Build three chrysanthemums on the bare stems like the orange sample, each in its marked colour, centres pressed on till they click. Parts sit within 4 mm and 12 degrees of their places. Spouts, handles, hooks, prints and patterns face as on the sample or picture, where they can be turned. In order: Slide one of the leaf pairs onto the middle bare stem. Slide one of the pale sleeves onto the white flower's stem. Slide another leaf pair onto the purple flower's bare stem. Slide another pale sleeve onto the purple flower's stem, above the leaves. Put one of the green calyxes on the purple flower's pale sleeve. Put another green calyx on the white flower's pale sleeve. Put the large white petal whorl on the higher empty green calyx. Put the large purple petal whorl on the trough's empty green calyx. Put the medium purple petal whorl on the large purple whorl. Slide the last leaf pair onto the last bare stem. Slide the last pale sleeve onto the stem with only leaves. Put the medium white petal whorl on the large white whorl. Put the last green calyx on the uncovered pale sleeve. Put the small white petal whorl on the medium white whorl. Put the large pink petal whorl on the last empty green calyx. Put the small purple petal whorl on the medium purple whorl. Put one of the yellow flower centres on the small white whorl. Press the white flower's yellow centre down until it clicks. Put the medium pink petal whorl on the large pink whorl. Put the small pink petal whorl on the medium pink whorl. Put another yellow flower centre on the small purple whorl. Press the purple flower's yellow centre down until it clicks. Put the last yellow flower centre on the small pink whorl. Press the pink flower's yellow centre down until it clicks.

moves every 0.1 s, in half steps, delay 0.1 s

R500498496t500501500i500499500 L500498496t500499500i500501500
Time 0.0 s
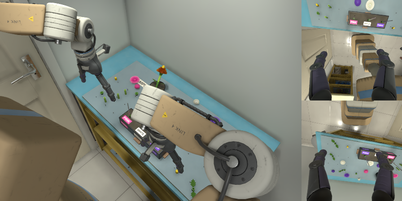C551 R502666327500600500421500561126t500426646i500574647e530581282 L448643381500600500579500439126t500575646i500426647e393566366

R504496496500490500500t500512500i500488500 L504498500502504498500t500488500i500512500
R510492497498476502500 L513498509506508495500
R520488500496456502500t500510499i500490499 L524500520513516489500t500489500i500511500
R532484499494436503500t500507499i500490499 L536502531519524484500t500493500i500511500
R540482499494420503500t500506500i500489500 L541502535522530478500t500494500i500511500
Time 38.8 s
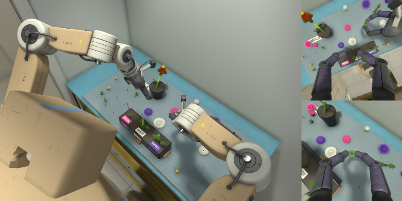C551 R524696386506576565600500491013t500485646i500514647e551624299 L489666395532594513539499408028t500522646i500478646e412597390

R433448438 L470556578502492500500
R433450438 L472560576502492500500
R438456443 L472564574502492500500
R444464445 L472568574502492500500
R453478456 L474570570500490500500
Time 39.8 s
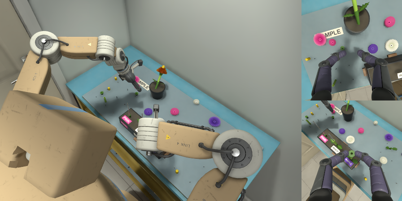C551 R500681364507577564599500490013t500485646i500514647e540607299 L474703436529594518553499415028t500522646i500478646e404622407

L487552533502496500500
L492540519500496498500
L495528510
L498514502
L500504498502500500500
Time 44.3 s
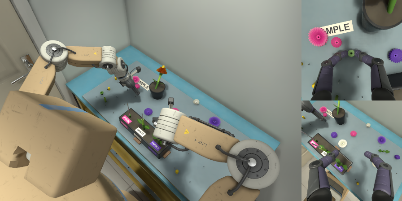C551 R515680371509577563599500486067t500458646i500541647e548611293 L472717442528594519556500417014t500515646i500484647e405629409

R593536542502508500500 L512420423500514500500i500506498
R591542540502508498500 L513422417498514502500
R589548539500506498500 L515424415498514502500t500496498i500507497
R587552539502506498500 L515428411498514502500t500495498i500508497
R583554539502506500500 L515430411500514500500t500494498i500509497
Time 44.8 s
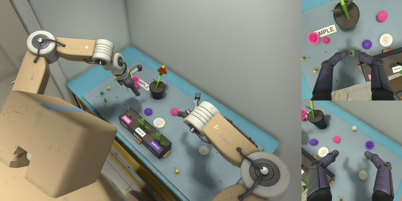C551 R540690382512577562598500480067t500458646i500541647e556623292 L476698423531594516546500411015t500515646i500484647e402617405

R581558537502508500500 L515432411500514500500
R577562536502508500500 L515432409498516500500
R570560532502506498500 L518436405498516502500
R558556527502504498500 L516442405498514502500
R541548519502504498500 L515452409498512502500
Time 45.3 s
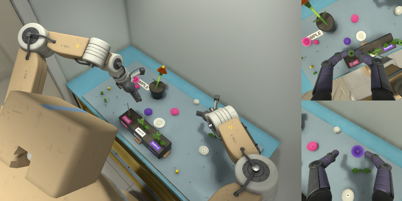C551 R562707393516577562597500475067t500458646i500541647e556637297 L481679398533594512533500406014t500514646i500484647e405604397

R525540512 L513466421500512500500e524470472
R509528507 L511488437500510500500
R500516502500502500500 L506508454498508500500t500496499i500506498
R496506500 L502516476t500497499i500505499
L499514490
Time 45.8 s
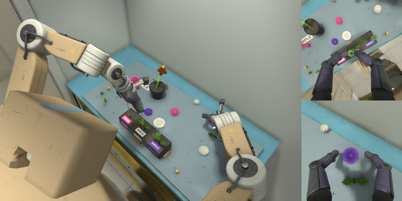C551 R568715396518577562596500473067t500458646i500541647e554643300 L484676381533594508525500403014t500515646i500484647e410600393

L498506498
Li500506498
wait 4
L498498500
hold
hold
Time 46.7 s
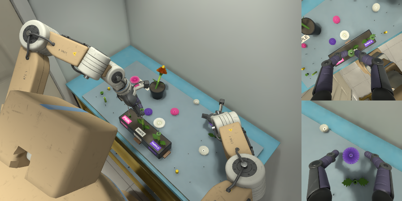C551 R568716396518577562596500472067t500458646i500541647e554643300 L484677381533594508524499403014t500515646i500484647e410601394

L498498498
hold
L498500498
L498504496
L498508496
L498512496
L498512498
L498510498
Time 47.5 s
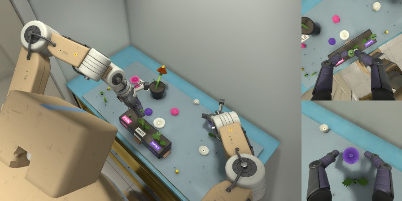C551 R568716396518577562596500472067t500458646i500541647e554643300 L484680381533594508524499403014t500515646i500484647e411602395

L498512498
L498520498
L498528498
L498534498
L498532498
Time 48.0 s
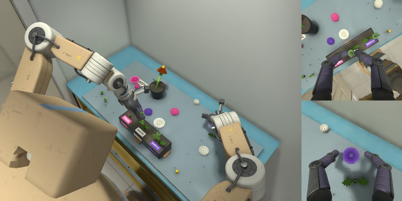C551 R568716396518577562596500472067t500458646i500541647e554643300 L484685381533594508524499403014t500515646i500484647e413606397

L498524498
R496496498 L498516498
hold
hold
hold
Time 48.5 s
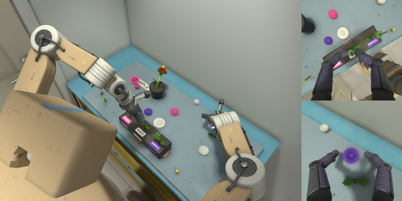C551 R567716396518577562596500472067t500458646i500541647e554643300 L484691381533594508524499403014t500515646i500484647e414608398

Lt500498499i500503499
L498498498502498500500t500501500i500501500
Lt500502500i500498500
L498494498t500504500i500496500
L498482498500498500500t500511500i500489500
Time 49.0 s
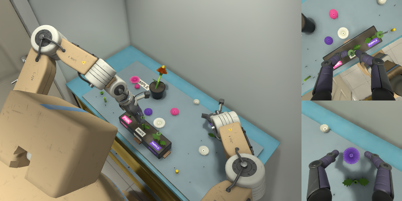C551 R567715396518577562596500472067t500458646i500541647e554643300 L484691381533594509525500403018t500516646i500482647e414607397

L502472502500496500500t500521500i500479499
L517486513498488504500t500522500i500479500
L534510527497478508500
L545538536497470510500i500493500
R500498498 L547554538495468510500
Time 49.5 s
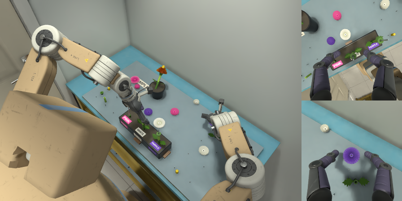C551 R567715396518577561596500472067t500458646i500541647e554643300 L488690385528595511536500407065t500541646i500460647e421609395

L545564536495466510500
L543568534495466510500
L536566529495468508500
L528560524498472506500
L517550515498476504500
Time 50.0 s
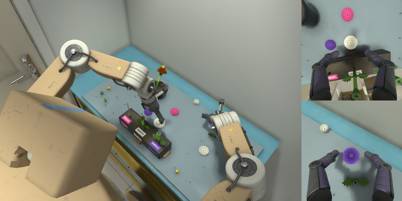C551 R568716396518577562596500472067t500458646i500541647e554643300 L499707395516598512561500421067t500542646i500458647e438621390

L509540509498482502500
L504528504
L500518500500496500500
hold
hold
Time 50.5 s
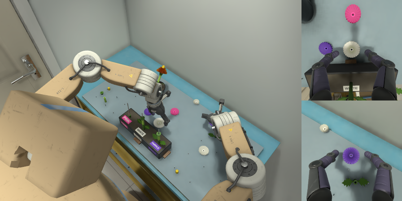C551 R567716396518577562596500472067t500458646i500541647e554642300 L502716396512599512570500428067t500542646i500458647e442627389

hold
L498510500
L498524500
L498532500
L498528500
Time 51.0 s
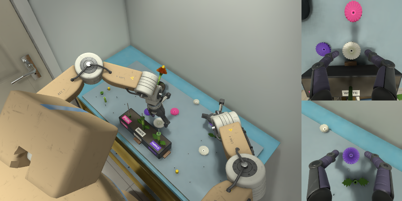C551 R568716396518577562596500472067t500458646i500541647e554643300 L502719397512599512570500428067t500542646i500458647e442629389

L496520498
L496512498
L496506498
hold
hold
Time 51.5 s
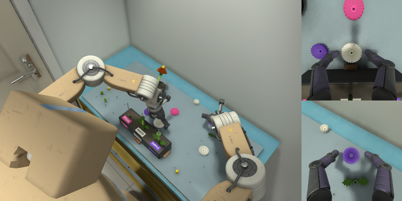C551 R567715396518577562596500472067t500458646i500541647e554643300 L502723397512598513570501428067t500542646i500458646e443632389

L496502498t500495500i500505500
L496500498498498500500
hold
Lt500495500i500505500
Lt500495500
L498500498t500495500
Lt500495500i500501500
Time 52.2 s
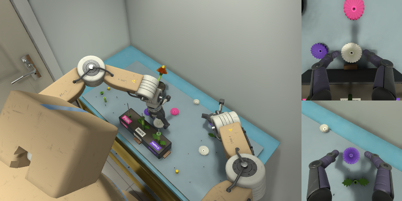C551 R567716396518577562596500472067t500458646i500541647e554643300 L502723397512599512570500429060t500536646i500459647e443632389

L496498498t500495500
L496484500t500495500
L496464500500502500500t500494499
L496438498500510498500t500494500i500499500
L494420496500518500500t500495500
L490402495500524500500t500495500
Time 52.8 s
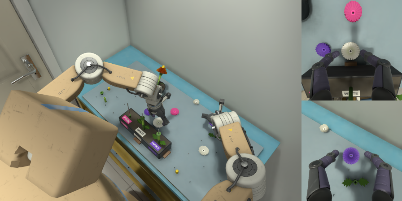C551 R568716396518577562596500472067t500458646i500541647e554642300 L502714396513598512567500426052t500528646i500460647e440625389

L487390491500528500500t500495500
L479388484500528500500t500495500
L474392480500530500500t500495500
L464396471500530502500t500495500
L457404462500528502500t500495500e455436484
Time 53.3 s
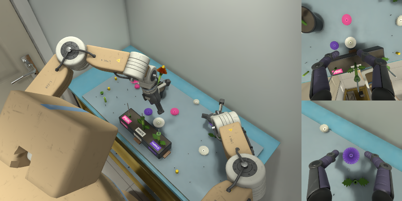C551 R567716396518577562596500472067t500458646i500541647e554643300 L497687393516598509546500411044t500520646i500459647e431606387

L447428458500526502500t500495500e450450492
L444454453498524502500t500495500e452468502
L449486460498520502500t500495500
L464510471498514502500t500495500
L481520482498508502500t500495500
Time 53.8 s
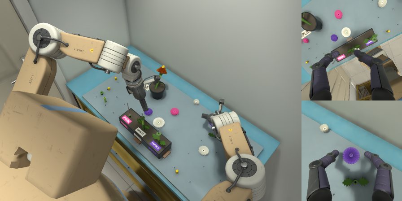C551 R567715396518577562596500472067t500458646i500541647e554643300 L485675383517598505527500404037t500512646i500459646e419599388

L493516491t500495500
Lt500495500
L496502498500500500500t500497499i500506500
Lt500498500i500505500
L498498498i500505500
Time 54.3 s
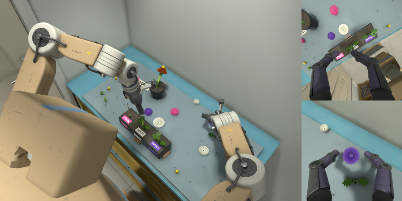C551 R567716396518577562596500472067t500458646i500541647e554643300 L484678381517599504524500403029t500505646i500460647e419600389

Li500505500
Li500505500
Li500505500
Li500505500
Li500505500
